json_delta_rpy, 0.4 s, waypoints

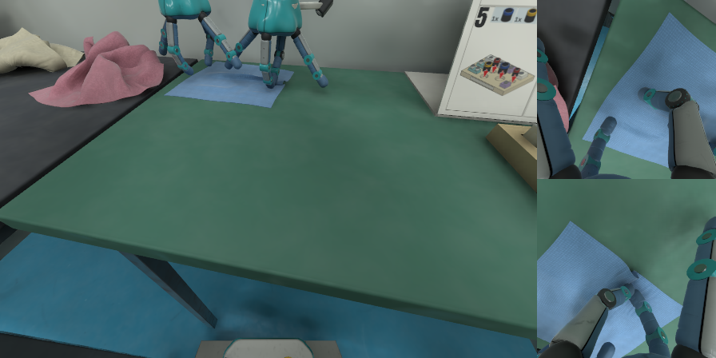R 567 -10 792, 1 2 -100, -92 40 0, 0, tips 0 3 122, 94 0 110, 0 12 123, -96 0 109. L 610 140 806, 0 -2 -100, 87 -49 1, 39, tips 0 26 123, 96 0 108, 0 -26 124, -96 0 108. Base. Head 0 46. Camera 158 0 942, 70 0 -72, 0 -100 0

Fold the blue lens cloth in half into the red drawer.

{"right": {"position": {"x": 0.9, "y": -0.7, "z": -2.2}, "rotation": {"roll": -0.1, "pitch": -0.2, "yaw": -0.1}, "thumb": {"thumb_x": 0.0, "thumb_y": 22.0, "thumb_z": -18.0}, "index": {"index_x": -7.8, "index_y": 0.0, "index_z": 5.9}, "middle": {"middle_x": 0.0, "middle_y": -32.0, "middle_z": -25.0}, "ring": {"ring_x": 7.7, "ring_y": 0.0, "ring_z": 6.7}}, "left": {"position": {"x": 1.2, "y": -7.5, "z": -5.6}, "rotation": {"roll": 0.0, "pitch": 0.1, "yaw": -1.0}, "grip": 0.35, "thumb": {"thumb_x": 0.0, "thumb_y": 2.2, "thumb_z": 0.0}, "index": {"index_x": 0.0, "index_y": 0.0, "index_z": -0.5}, "middle": {"middle_x": 0.0, "middle_y": -2.4, "middle_z": 0.3}, "ring": {"ring_x": -0.3, "ring_y": 0.0, "ring_z": -0.3}}, "head": {"pan": -0.1, "tilt": 0.0}}
